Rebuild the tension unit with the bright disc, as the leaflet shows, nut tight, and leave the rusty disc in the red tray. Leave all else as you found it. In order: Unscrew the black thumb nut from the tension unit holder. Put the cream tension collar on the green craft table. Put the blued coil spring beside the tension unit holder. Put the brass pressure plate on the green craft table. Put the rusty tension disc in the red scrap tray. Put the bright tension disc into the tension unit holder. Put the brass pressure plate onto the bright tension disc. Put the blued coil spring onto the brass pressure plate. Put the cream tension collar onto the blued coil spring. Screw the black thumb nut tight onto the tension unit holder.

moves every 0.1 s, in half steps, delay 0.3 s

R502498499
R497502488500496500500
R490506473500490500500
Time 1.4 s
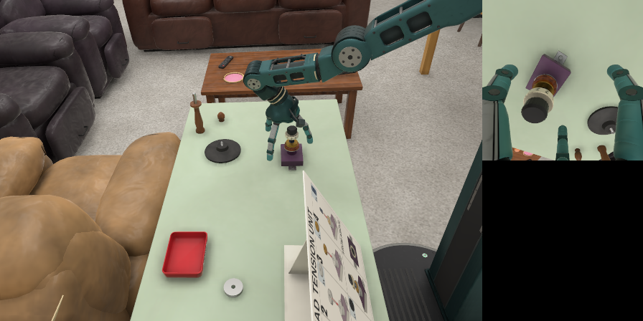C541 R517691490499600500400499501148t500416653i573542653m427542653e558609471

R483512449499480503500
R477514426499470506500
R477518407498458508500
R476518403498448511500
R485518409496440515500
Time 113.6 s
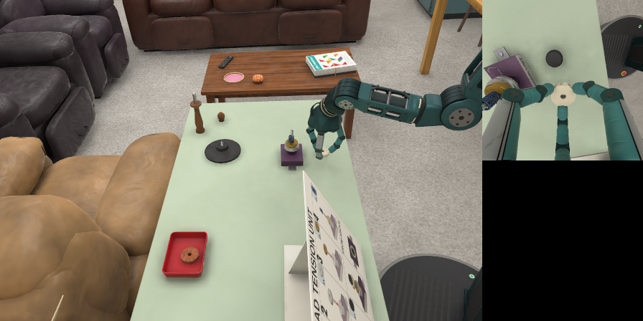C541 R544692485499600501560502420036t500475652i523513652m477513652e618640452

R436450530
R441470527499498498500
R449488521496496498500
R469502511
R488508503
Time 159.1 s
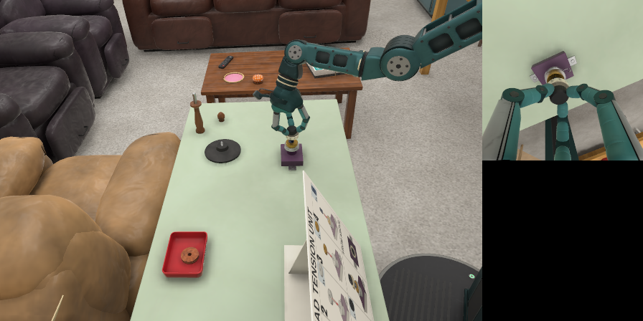C541 R524682495519598507590479539024t500476651i514508650m482510652e589618470

R494508499501528502500m532480475
Rm532479474
R492510496i476486481m533479473
Rt500521490i481489487m526483482
Rt500507497i493496496m510494495
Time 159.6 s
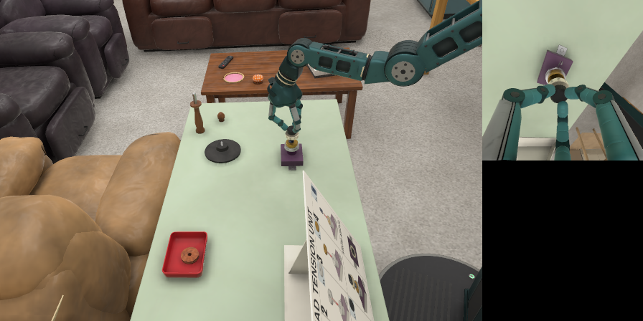C541 R524680495520598496596480482020t500478651i511506649m483510651e590619468

Rt500499500i501500500m500500501
Rt500499500i501501500m499501500
Rt500498500i502501500m499501500
Rt500498500i501501500m499501500
hold
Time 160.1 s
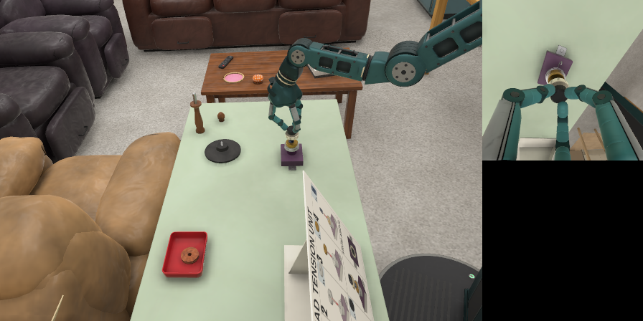C541 R524680495520598496596480482022t500477651i512507650m482511651e590619468

R500508500t500501500
R500508500500498500500t500502500
R500508500500490500500
R502508499501478504500
R502508499501462509500i498499500
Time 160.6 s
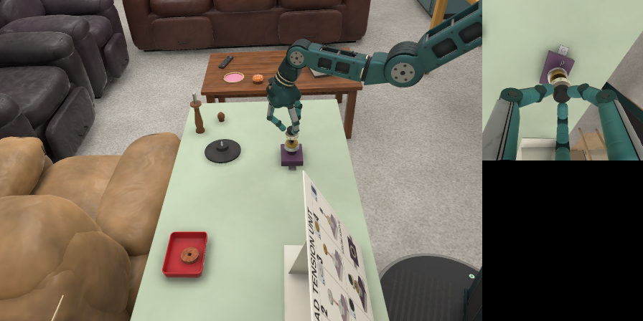C541 R523681495519598496596480481027t500475651i515509650m480512652e589619468

R504510499501446512500
R504510499498424516500i497498499
R503512501495404518500
R500512500493396512500m501499499
R499510498496394505500t500502499
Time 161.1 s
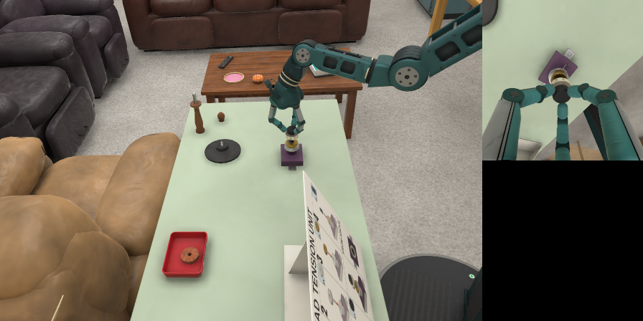C541 R524681495511599502597489520027t500476651i515509650m479512652e594623468

R499508496498394501500i496498499m502499499
R499504496499402498500t500503499m502499499
R502500496499438498500i495497498m503498499
R503498498498476501500t500503499
hold
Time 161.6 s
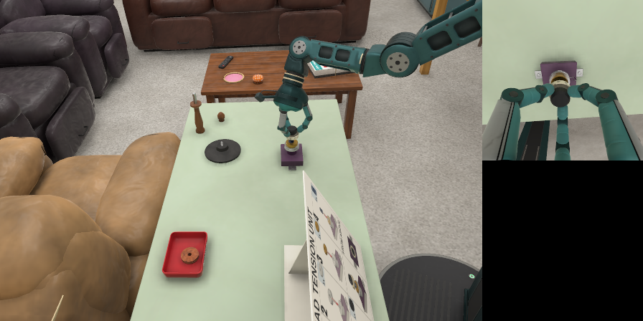C541 R523683495502600505542494591028t500476651i516509651m479512652e587612476

Ri494497497
R502498499i495497498m505497498
R502498499501504497500t500513495i483490491m518490491
R503498498501508497500t500524488i471483479m530483480
R502498499502510499500t500527485i467481474m533481476
R502496499500510500500m531482477
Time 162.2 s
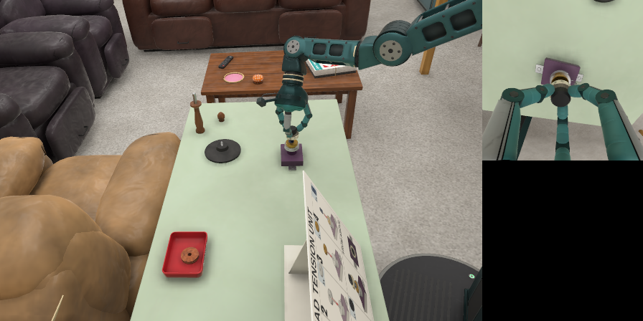C541 R524683495501600505532495595027t500476651i516509651m480511651e585609477

R502496499500518500500i469482475
R502496499500530500500
R502496499502554499500
R502496499502576499500
R502496499503588501500
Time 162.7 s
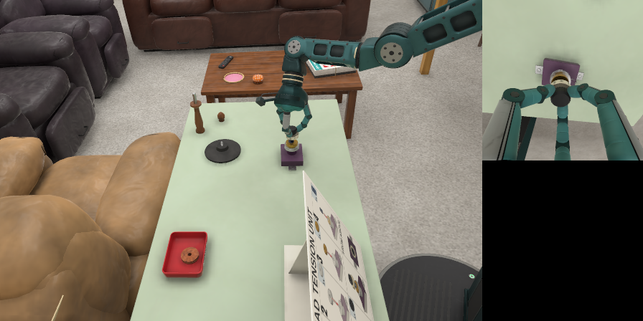C541 R524683495502600504540495592023t500478651i515508650m482510651e586611477

R499496498503592501500
R499496498501594502500
R497496499501594502500
R498496501503592501500i468480474
R501496497503586501500t500523487i470482475m533481476
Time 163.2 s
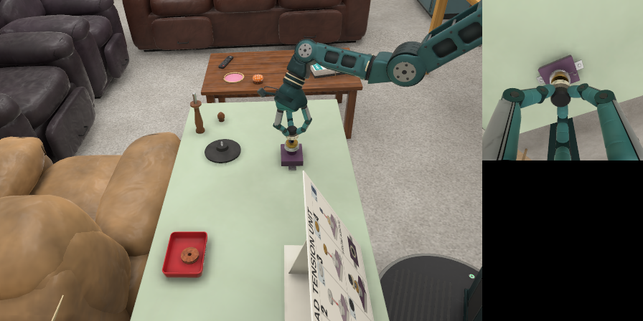C541 R524683494506600502589494545024t500477651i516509651m482510651e596624470

R501494494501556502500
R497494492t500522488i472483477m535480475
R496496491501508502500
hold
hold
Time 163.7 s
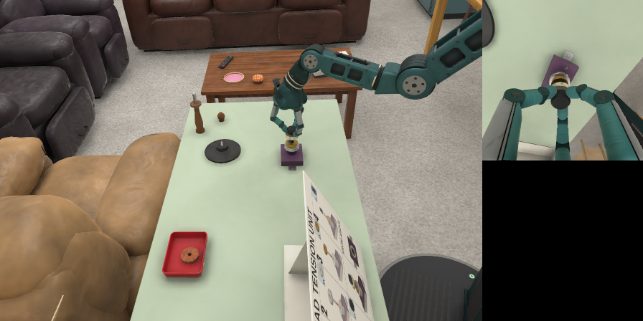C541 R524683496506600499598494484023t500480649i513507650m479512652e598627466

R497494492t500517492i477487484m528484483
Rt500506498i492495496m511494496
R497492492t500499500i501500500m500500501
R497490492t500499500m499500500
R497480492t500499499i500500499m499501499
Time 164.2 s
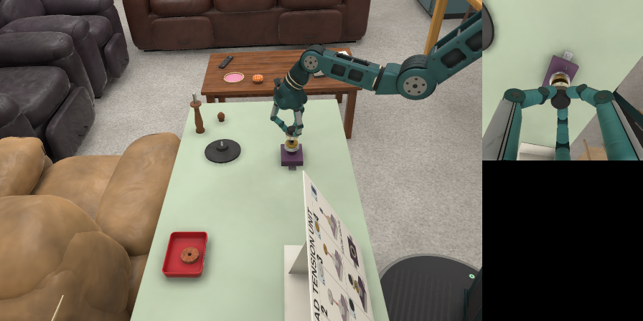C541 R524683496506600499598494483023t500480650i513508650m478513652e598628465

R498468494t500498499i500500499m498501499
R499460498499494503500t500494500i504502499m495503500
R501454502499486503500t500486502i514508501m490506501
R501446502501480504500t500487502i516509501
R500440500502476506500t500491502i512507501
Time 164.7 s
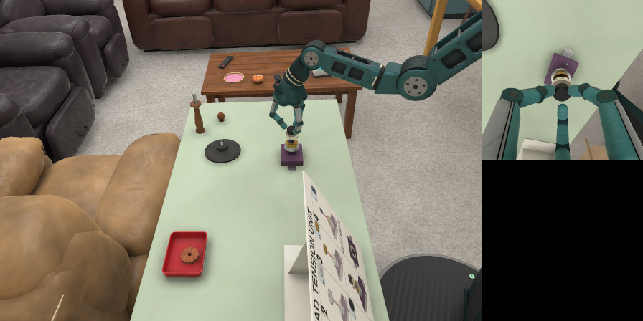C541 R524677494505600499599495484031t500476650i517510650m476514652e598627465

R501446502501476504500t500496501
R501458502499482503500i503502501
R500476500498490501500
Rt500499500
hold
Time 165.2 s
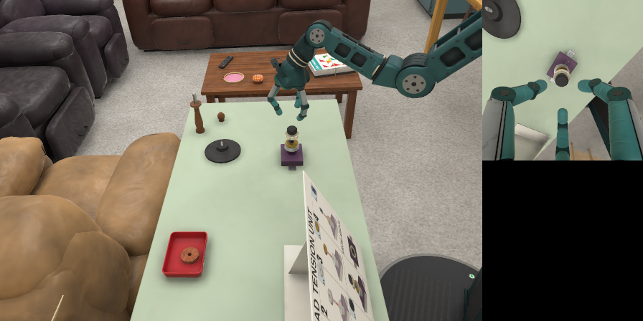C541 R524665495501600501600499502058t500463652i532518652m467519653e598627467

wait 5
R499500498
hold
hold
hold
hold
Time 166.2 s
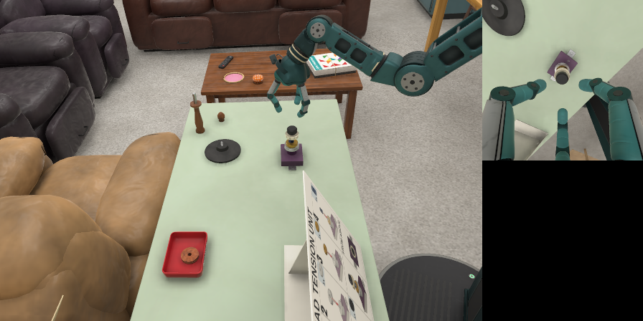C541 R524663494501600500600499504059t500462652i533519653m467519653e597626468

hold
R501500502
hold
hold
hold
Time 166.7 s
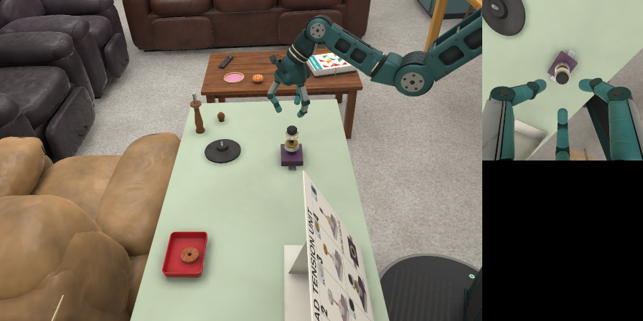C541 R524663494501600500600499504059t500462652i533519653m467519653e597626468

done
